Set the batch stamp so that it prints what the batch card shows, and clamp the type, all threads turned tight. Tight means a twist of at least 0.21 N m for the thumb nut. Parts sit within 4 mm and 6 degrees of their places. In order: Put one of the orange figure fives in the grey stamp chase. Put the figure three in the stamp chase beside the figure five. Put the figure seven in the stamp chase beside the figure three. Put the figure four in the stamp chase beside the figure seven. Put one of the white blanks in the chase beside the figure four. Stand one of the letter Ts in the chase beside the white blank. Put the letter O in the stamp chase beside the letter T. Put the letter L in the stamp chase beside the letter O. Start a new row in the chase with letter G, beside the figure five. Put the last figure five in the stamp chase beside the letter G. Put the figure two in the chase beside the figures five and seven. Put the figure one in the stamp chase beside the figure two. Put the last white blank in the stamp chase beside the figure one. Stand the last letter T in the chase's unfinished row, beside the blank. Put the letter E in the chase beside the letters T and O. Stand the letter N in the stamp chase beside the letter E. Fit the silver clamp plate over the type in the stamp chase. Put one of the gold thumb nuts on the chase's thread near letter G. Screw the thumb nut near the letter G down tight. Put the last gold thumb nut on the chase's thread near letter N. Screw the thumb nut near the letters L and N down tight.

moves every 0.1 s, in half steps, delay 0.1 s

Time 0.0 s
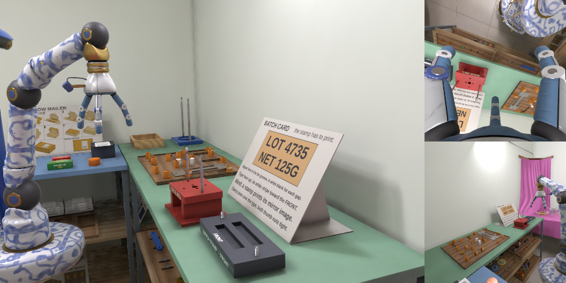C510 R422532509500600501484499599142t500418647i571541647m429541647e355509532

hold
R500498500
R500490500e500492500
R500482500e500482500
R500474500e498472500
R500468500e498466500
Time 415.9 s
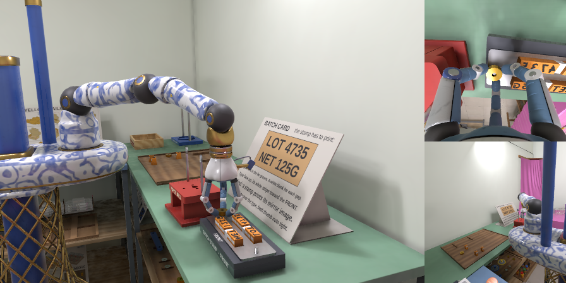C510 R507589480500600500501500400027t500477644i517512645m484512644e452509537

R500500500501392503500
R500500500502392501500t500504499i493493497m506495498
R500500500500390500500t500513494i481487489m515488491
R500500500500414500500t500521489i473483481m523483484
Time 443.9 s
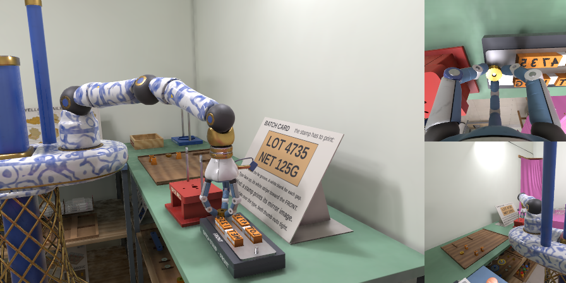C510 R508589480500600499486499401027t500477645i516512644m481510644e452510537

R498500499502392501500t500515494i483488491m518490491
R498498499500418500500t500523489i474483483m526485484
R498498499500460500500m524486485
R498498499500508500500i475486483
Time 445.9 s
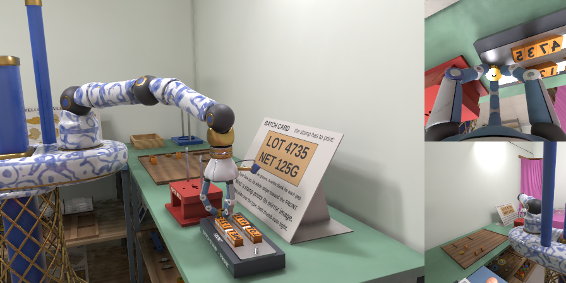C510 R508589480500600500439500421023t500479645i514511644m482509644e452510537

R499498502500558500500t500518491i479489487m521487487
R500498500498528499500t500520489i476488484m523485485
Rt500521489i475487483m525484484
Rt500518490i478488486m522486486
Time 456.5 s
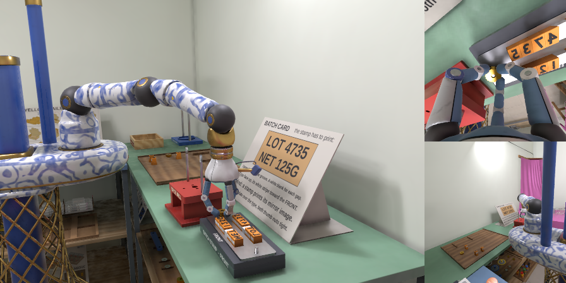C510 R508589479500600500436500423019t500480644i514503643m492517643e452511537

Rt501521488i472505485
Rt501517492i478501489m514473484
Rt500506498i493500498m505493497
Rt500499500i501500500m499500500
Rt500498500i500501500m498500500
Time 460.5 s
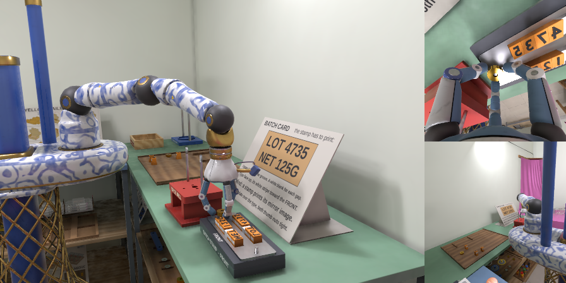C510 R507590481500600500435500424031t500478646i520511646m480512646e453510539

Rt500505497i492495496m507496496
Rt500514491i480488487m519489487
Rt500523485i471482477m529483478
R500500500500506500500i471483478
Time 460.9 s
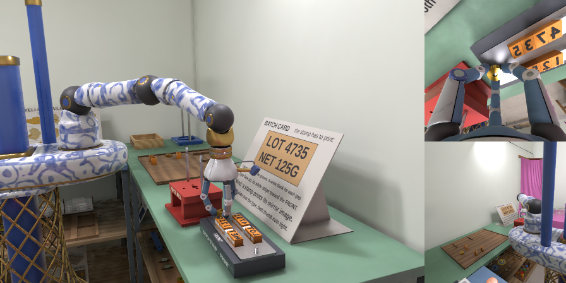C510 R507590480500600500435500424023t500481646i517510646m483510646e453510539

R500498500500542500500i472483479m527484480
R500498500500574500500i473483480
R500498500500556500500i471485480m525481481
R501498498500522500500i469488479m522478482
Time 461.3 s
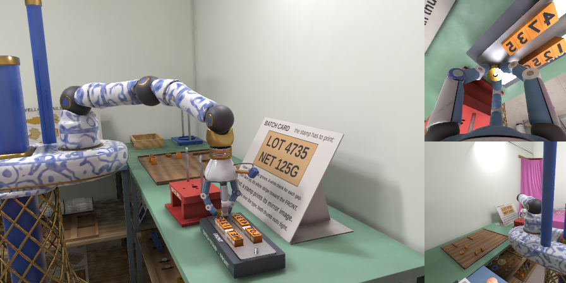C510 R507590481500600500413500450023t500481646i519506646m488514645e453511539

R501498498i468490479m519476482
hold
R501498498500504500500i467491479m518474482
R501498498500520500500
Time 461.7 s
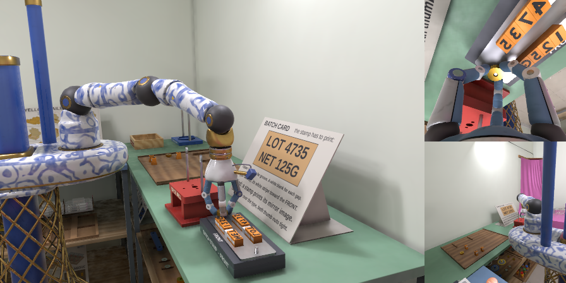C510 R507590481500600500411500454023t500481646i519505646m488515645e453511539

R501498498498536499500i466492479m517472482
R499498497498528499500
R499498497499512502500t501523487i465494479m517471482
Rt501523487i465495479m521478482
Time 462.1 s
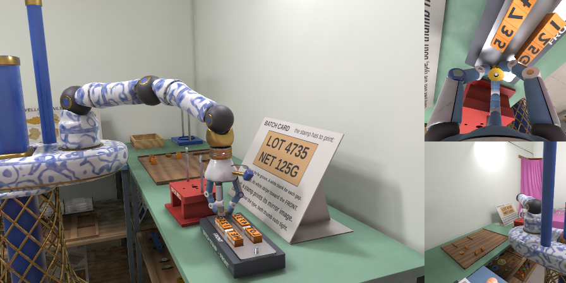C510 R508590481500600500405500469022t500481646i519504646m484509645e453510540

R499498497500502500500
Rt501517491i473493485m518483487
Rt500506498i490498497m507494497
Rt500499500i501500500m501500500
Rt500499500i501501500m499500500
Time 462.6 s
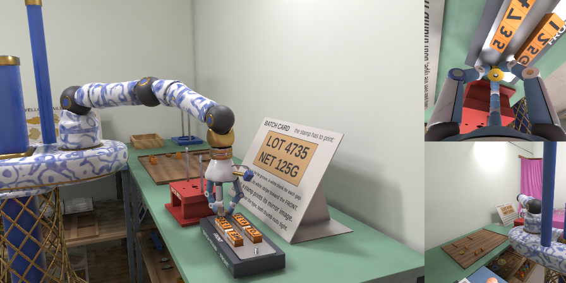C510 R507590481500600500405500470025t500479646i521504646m483510646e453511539

Rt500499500i501502500
R498500499t500499499i502502499m498500499
Rt500495500i505505500m495503500
Rt500489500i507508501m490506501
Rt500489500i506508501m492506501
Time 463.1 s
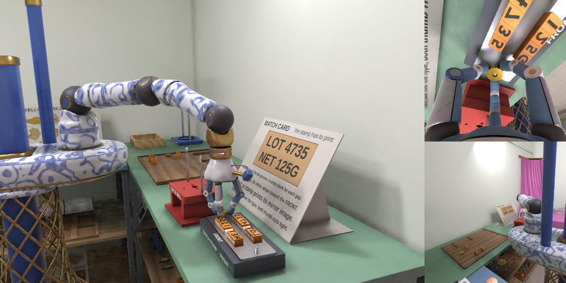C510 R507590480500600500405500470033t500475646i524508645m479511646e453511539

Rt500494501i504506501
Rt500499500i503506500
Ri503505501
Ri504505501
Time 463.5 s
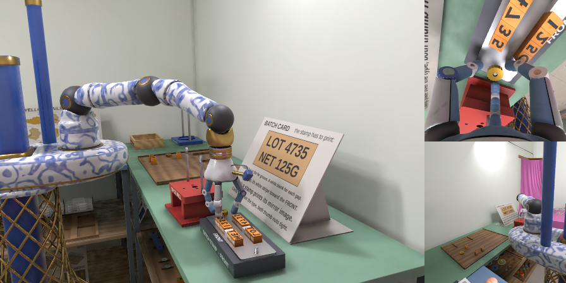C510 R507590481500600500405500470047t500467647i526515646m472516646e453511539

hold
Ri504503501
Ri504502501
Ri505502501
R501498498i505501501
R501482498
R500460500t500502500i501499500m501499500
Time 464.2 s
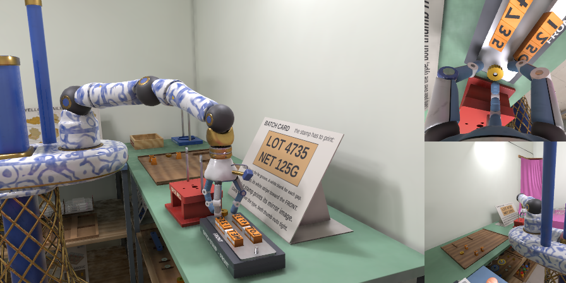C510 R507589481500600500405500470049t500468646i528518647m472516646e453511539

R500436500t500504499i494495498m505497498
R500416500t500510497i484490494m514492495
R500400500t500501500i499499500m501499500
R499392502t500497502i503502502m496502502
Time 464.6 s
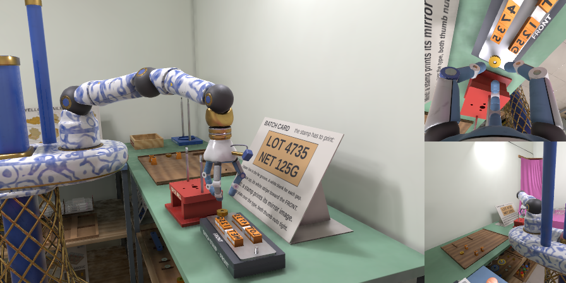C510 R507571480500600500405500470031t500475645i520511644m481511644e452501540

R499406504t500495502i506504503m493504503
R499426504502498501500
R498446506502494501500
R497460509500494500500
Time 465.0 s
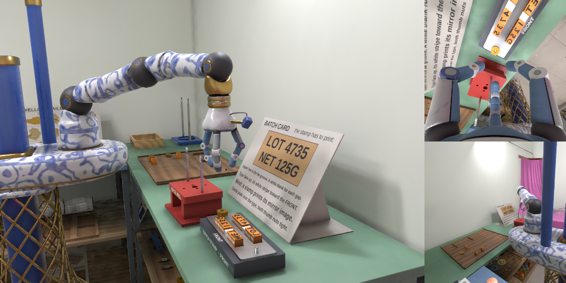C510 R507554481500600500405500468044t500470647i526515647m474515647e449495539

R496468516500492500500e503482520
R496470518499490502500
R493474521499486502500
R491476526500484500500
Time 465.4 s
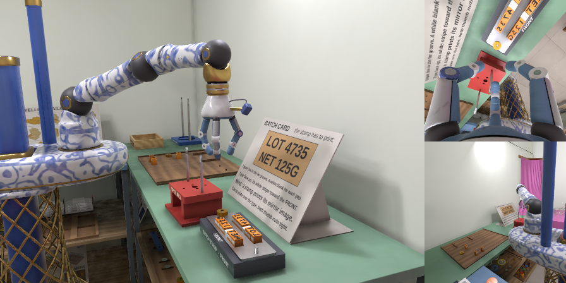C510 R506548485500600499408500461044t500470647i526515647m474515647e450490544

R489480536502478501500
R488484547501470503500
R481490563499460502500
R475494582500450500500
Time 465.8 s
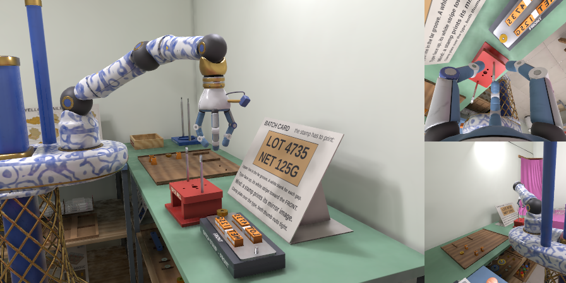C510 R504544493500600500416500445044t500470647i526515647m474515647e450483552

R471498592499442502500
R473498592501440503500
R473498592501440503500e470448572
R473500592501442503500
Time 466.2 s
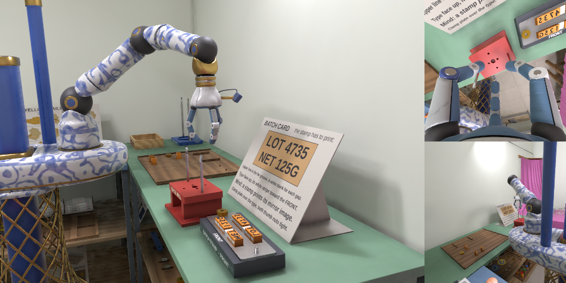C510 R497544514501600500452500413044t500470647i526515647m474515647e443466574

R473500594501442503500
R473500592499440502500
R473500592499440502500
R473504592501442503500
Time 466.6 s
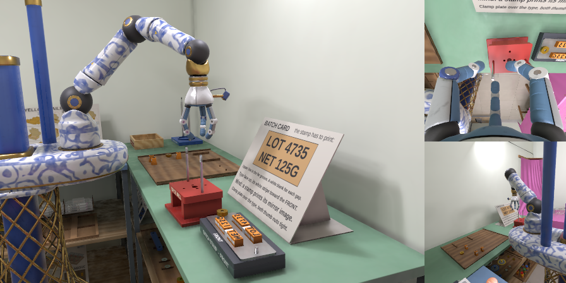C510 R491544535501600499494499400044t500470647i526515647m474515647e433455586

R474512590501442503500
R474518590501442503500
R472522590501442503500
R472522590502442501500
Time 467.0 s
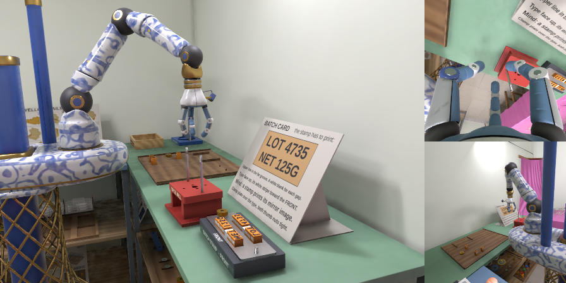C510 R486547552500600499532499405044t500470647i526515647m474515647e425450590

R474522590502442501500
R474522590502444501500
R474524590499444502500
R475524589499442502500
